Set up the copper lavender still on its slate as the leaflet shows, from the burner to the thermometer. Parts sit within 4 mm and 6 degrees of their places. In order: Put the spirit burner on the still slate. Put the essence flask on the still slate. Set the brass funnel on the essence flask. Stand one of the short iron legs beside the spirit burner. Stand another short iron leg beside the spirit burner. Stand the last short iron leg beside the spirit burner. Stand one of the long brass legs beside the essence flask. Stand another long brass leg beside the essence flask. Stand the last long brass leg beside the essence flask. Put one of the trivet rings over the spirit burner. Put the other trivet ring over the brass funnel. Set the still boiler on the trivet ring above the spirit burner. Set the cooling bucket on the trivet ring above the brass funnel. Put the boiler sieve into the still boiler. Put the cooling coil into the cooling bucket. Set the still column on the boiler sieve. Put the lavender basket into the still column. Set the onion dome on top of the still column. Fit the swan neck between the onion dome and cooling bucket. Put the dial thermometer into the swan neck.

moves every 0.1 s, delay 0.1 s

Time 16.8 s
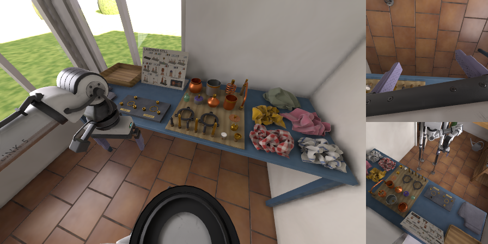C548 R450594308500600499400500503110e418551226

hold
B501502499
B504506496
B509512492
B514518488
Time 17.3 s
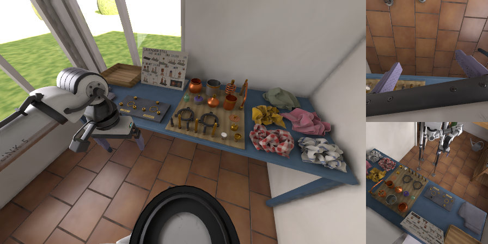C548 R450594308500600499400500503110e418551226

B518523484
B521528481
B524533478
B528537475
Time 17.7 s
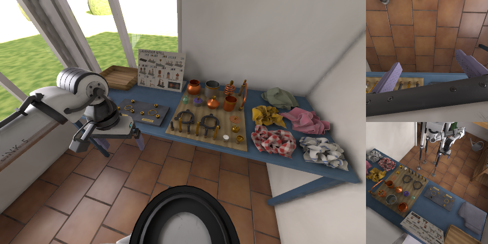C548 R450594308500600499400500503110e419551224

B530540473
B532542471
B533543470
B534543470
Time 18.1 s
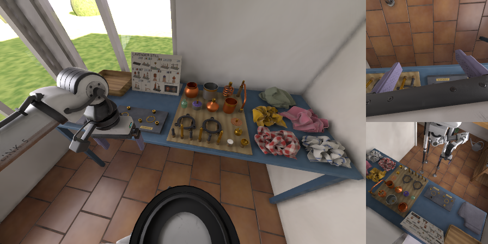C548 R450594308500600499400500503110e419551224

B533543471
B532542472
B530540473
B528537474
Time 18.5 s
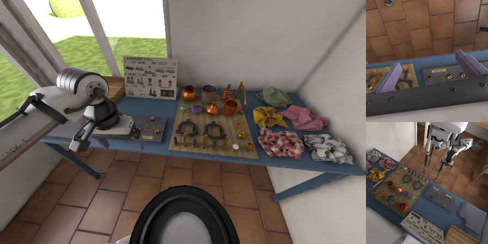C548 R450594308500600499400500503110e419551224

B525533477
B522529480
B518524484
B514519487
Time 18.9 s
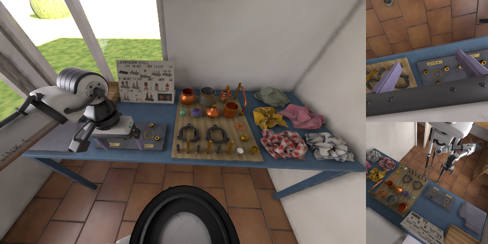C548 R450594308500600499400500503110e419551225

B509513491
B504506495
hold
hold
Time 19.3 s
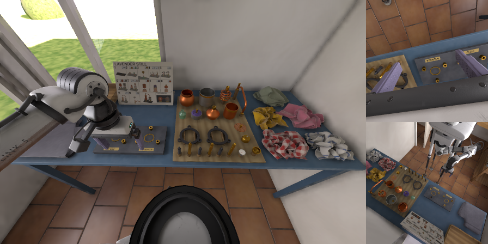C548 R450594308500600499400500503110e418551226

hold
hold
hold
hold
R508502505
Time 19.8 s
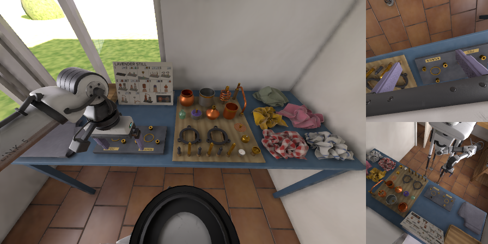C548 R450594308500600499400500503110e418551226

R517503511500500500460
R528506518500501500460
R537507522500502500460e497486539
R545509526500505500500e499483549
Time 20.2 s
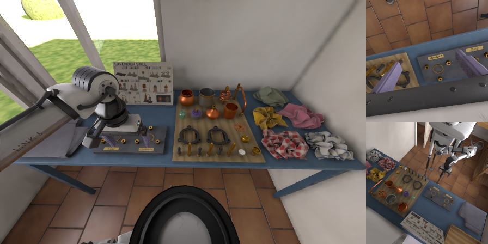C548 R456595312500600499400500503110e416549233

R549509527500508499464e497496560
R551510528500512499500e497508568
R551510527501516499500
R550509525501518500500
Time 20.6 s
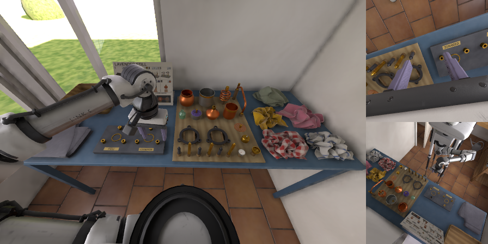C548 R475599323500600498401500514064e416547257

R548508522501519500500
R545508520501520500500
R543508518500521499500e519500549
R541507516500520499500
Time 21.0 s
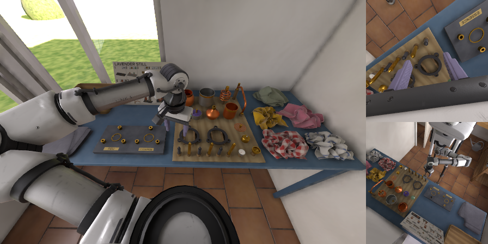C548 R495603333499600499408500540064e421547282

R539507515501520500500
R539507514501520500500
R538507513501520499500e525505537
R538507513500520499500e527504535
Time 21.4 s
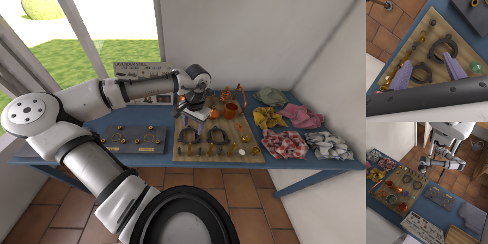C548 R512606339499600499423500564064e431548300

R538506512500520500500e528504534
R539506512501520500500e531505533
R540507511501520500500e531507531
R541508511500520499500e534508530
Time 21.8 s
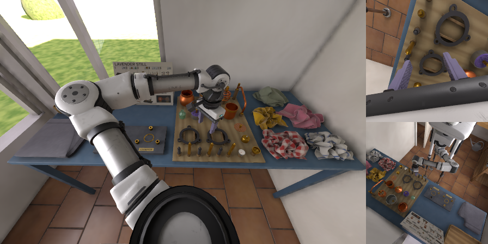C548 R527609344499600499445500583064e442550314

R543508511500520499500
R546508511501520500500
R549509510501520500500
R552512509501519500500e548510525
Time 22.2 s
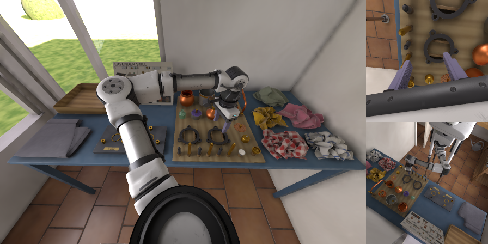C548 R545612349500600500471500596064e458553327

R554514509501517499500e551510522
R555516509500514499500e552510519
R555519508500511499500e553513516
R554523506501507500500e552513512
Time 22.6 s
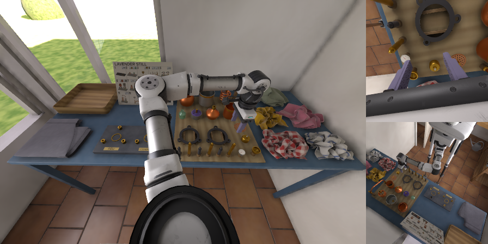C548 R567618352500600500495500600064e478558336

R550527505501504500500e550517509
R541531504e540519506
R530534503e530520504
R517529502e516515502
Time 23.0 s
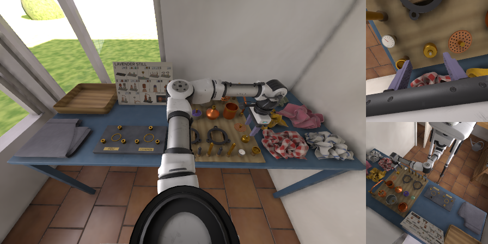C548 R587628354499600500503500600064e499564340

R507522501e506510501
R501511501
R499504500
hold
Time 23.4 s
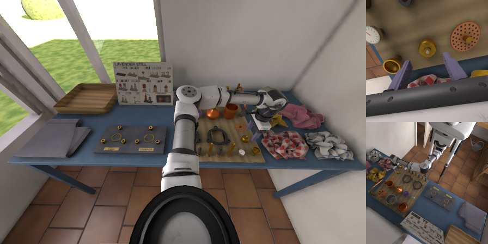C548 R592638355499600500503500600064e504569341

hold
R497506502
R494513503
R494522503
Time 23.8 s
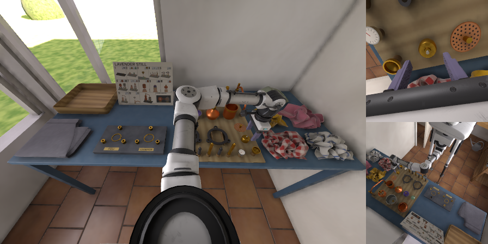C548 R591639355500600500503500600064e503570341

R497526501500500501500
R499525500
R500518500e501506500
R499509500
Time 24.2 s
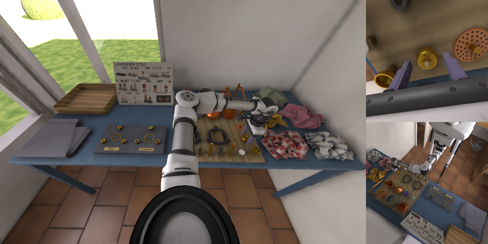C548 R590648356499600500503500600064e502575341

hold
R500500500
R501500500500500500460
R500500500500500500460
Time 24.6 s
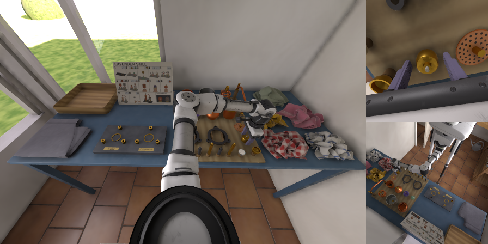C548 R589650356499600500503500600064e503575341

R500500500500500500460
hold
R500500500500500500460
R500500500500500500490
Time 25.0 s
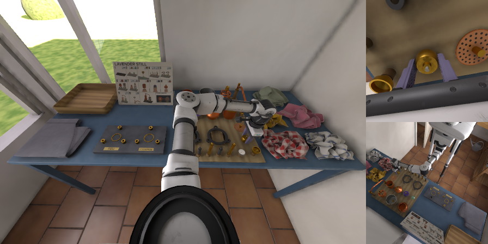C548 R590650356499600500503500600043e503575341

R500500500500500500490
R500500500500500500490
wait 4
R499491500
R495482500
R483474500
R469473500e469483498
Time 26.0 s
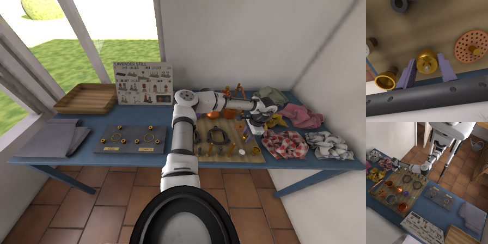C548 R588646356499600500503500600043e501574341

R455476501e455482495
R446482501499500500500e449487492
R442489501e445490488
R442492501e446492485
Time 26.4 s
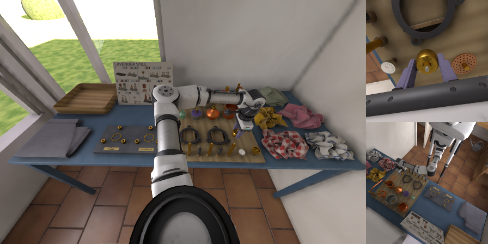C548 R569637356499600500503500600043e485568339

R442494501e448494482
R441496501e447495478
R441498501e449496475
R441499501e451497472
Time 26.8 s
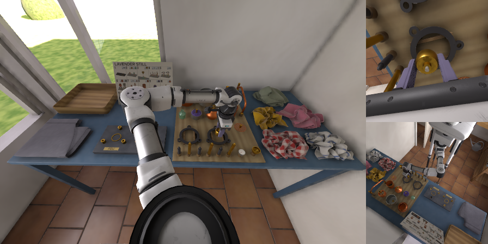C548 R545635356500600500503500600043e462565332

R441499501e453498469
R441500501e456500467
R441500501e459500465
R441500501e462499463
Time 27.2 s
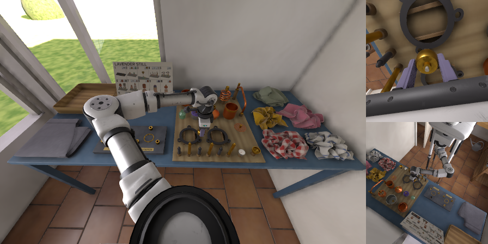C548 R521635357500600500503500600043e443564320

R441499501e466498462
R442499501e468500461
R442499501e472499461
R441500501e475499461
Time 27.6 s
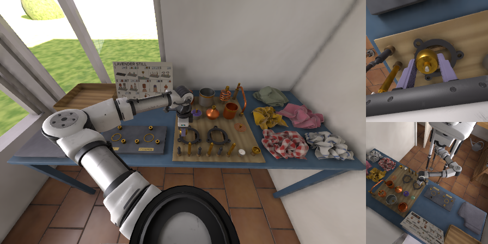C548 R497634357500600499503501600043e428564304

R441500501e478500462
R441500501e481502464
R441500501e484502466
R441499501e487503469
